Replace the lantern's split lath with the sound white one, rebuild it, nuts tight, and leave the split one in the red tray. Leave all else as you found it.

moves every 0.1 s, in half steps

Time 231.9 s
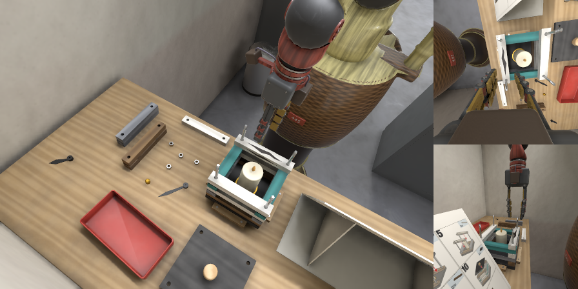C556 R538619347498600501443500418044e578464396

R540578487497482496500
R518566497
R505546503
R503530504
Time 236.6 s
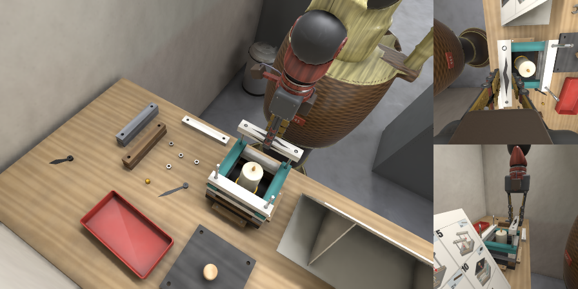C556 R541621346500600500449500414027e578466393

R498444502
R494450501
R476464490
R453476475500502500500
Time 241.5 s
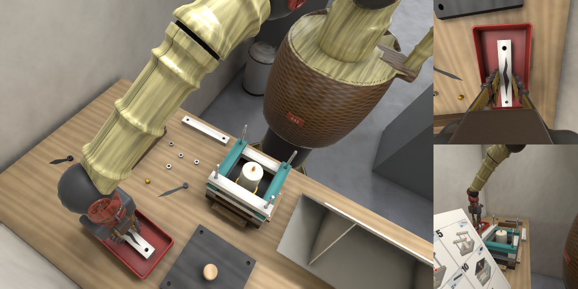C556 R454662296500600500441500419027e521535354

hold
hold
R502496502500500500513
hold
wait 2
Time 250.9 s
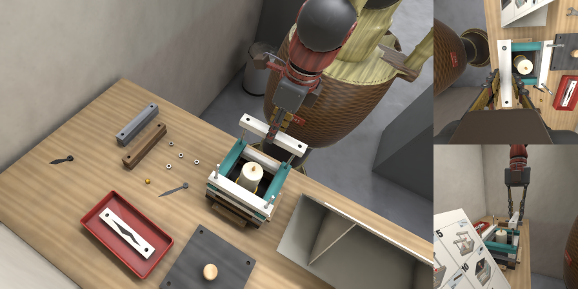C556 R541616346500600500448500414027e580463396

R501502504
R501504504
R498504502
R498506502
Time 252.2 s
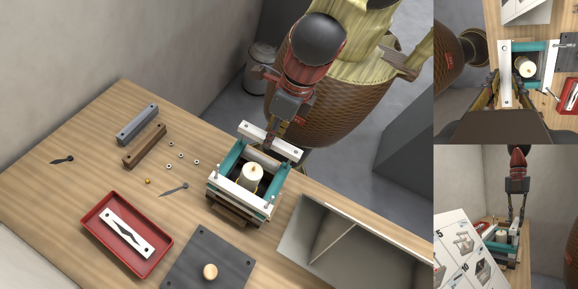C556 R541625346500600500448500414027e576467390

R500542502
R500542502
R501540504
R501536504
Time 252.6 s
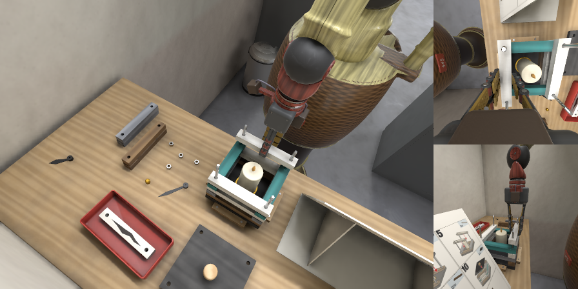C556 R541634346500600500448500414027e571472384

R499528504
R498518502
R501508504
hold
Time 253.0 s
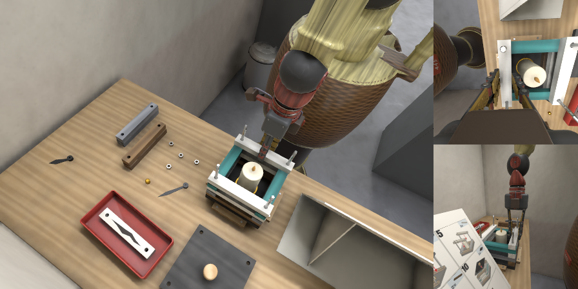C556 R541639346500600500448500414027e569475381

hold
hold
R500498502500500500517
hold
hold
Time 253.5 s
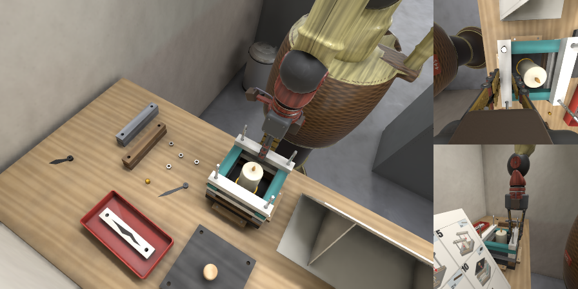C556 R542639346500600500448500414027e569475381

hold
hold
hold
hold
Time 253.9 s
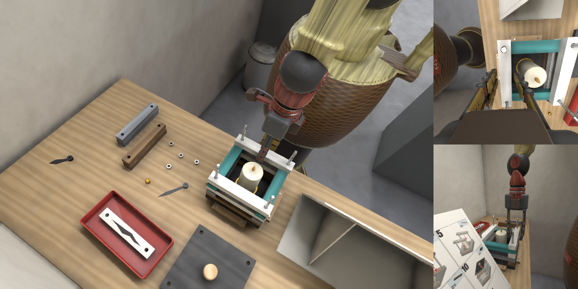C556 R541639346500600500448500414044e569475381

hold
hold
hold
R498480502
R498462502
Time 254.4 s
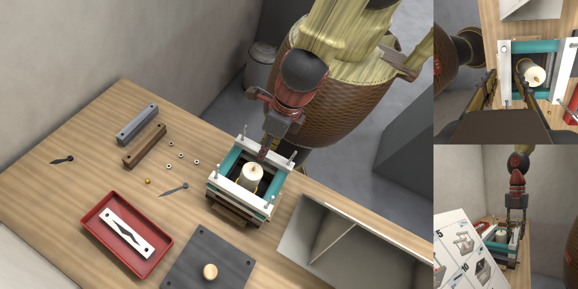C556 R541637346499600500448500414044e569475382

R498444502
R495436505500502500500
R478420512500512498500
R457412520500522498500
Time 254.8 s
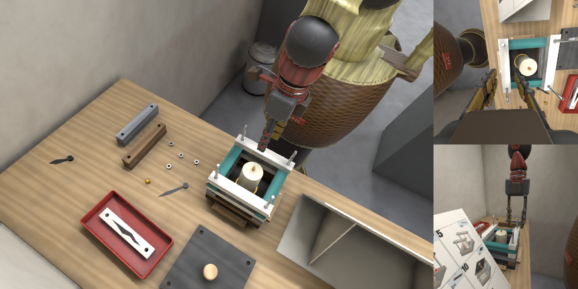C556 R539623347500600499444499417044e575468391

R426422529500536500500
R399444539502546500500
R382468546502552500500
R377488551502556500500
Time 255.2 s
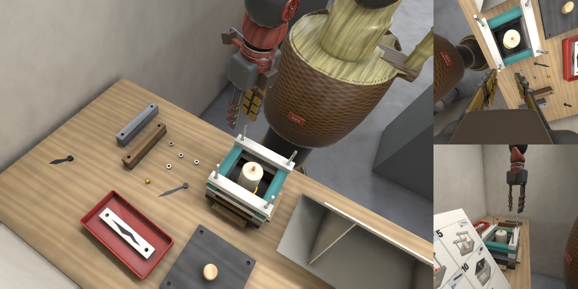C556 R518613355500600499420500439044e572464398

R375500552502556502500
R375504554502556502500
R377506553502556502500
R377510551500556502500
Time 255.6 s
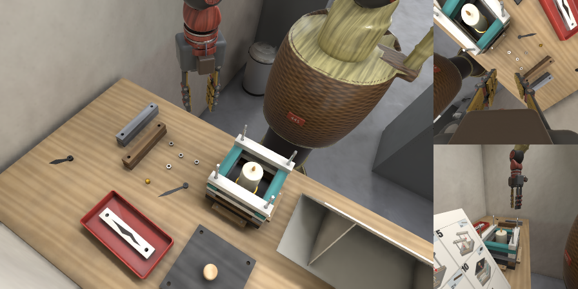C556 R492614364501600499403501475044e558468399

R379518551501556504500
R379526551503556504500
R382534548502556502500
R384544546502556502500
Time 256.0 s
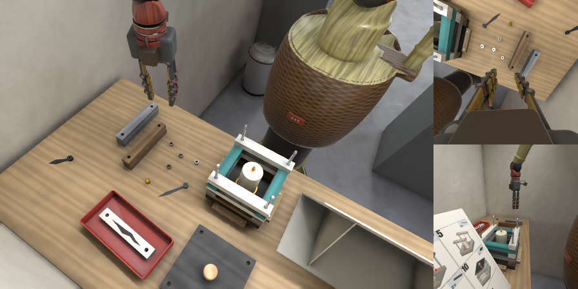C556 R467620374502600500401502514044e540477400

R394560544501554504500
R403574541501552504500
R426588531501544504500
R447596523501534504500
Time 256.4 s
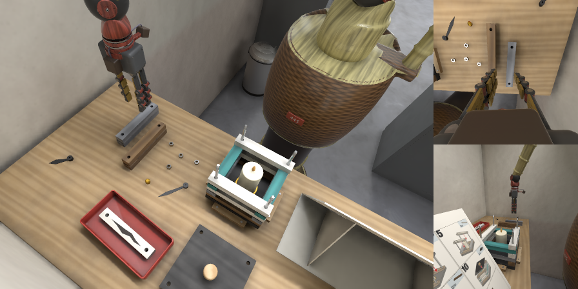C556 R448636381501600500411501546044e523492401

R474586513501518504500
R491566506501508504500
R500544502
R504530501
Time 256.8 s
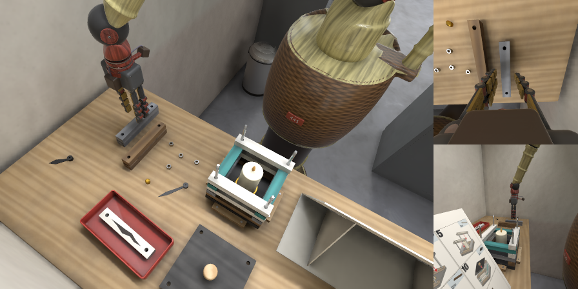C556 R446649382500600500414500552044e516503401

hold
R502504500
hold
hold
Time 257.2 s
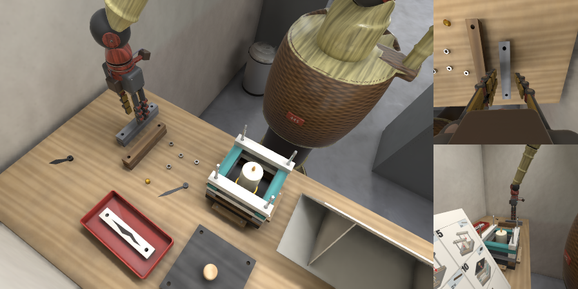C556 R446651382500600500414500552044e515504400

hold
hold
R506494499
hold
hold
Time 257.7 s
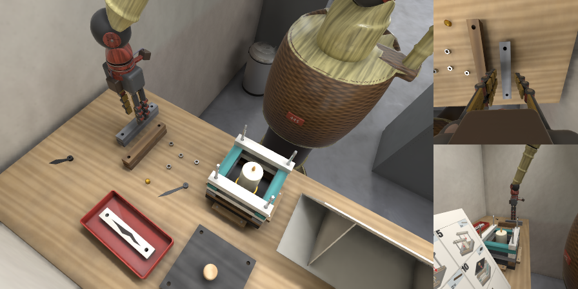C556 R446650382500600500414500552044e515504400

hold
hold
R504496499
hold
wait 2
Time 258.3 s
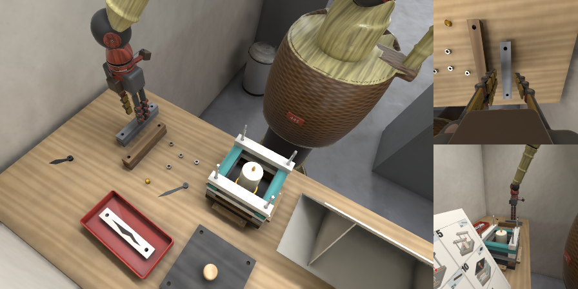C556 R446650382500600500414500552044e515504400

R503510504
R503522506
R503530504
R500526502500500500460
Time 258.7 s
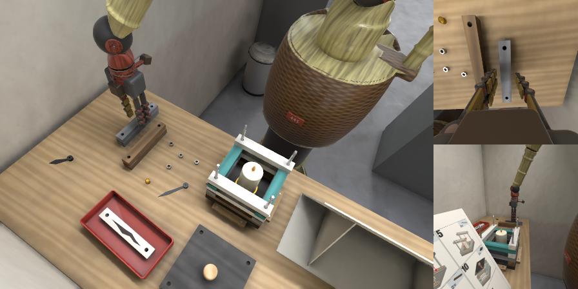C556 R446655382500600500414500552044e514506400

R504522501500500500460
R504514499500500500460
R504506499
R502500500500500500460
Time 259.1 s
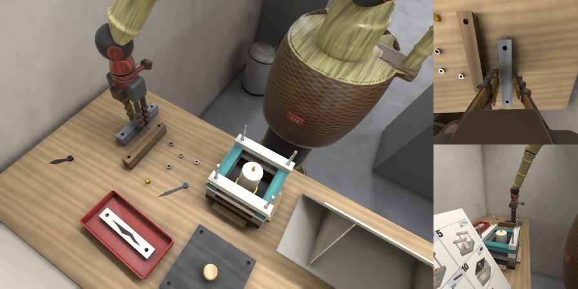C556 R446659382501600500414500552029e512509400

hold
hold
hold
hold
R504478501
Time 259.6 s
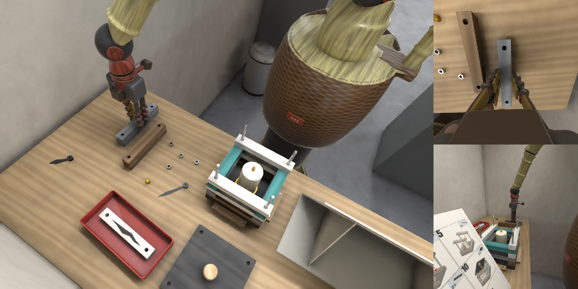C556 R446659382501600500414500552027e512510400

R504458501
R506430497
R515412493
R530394483
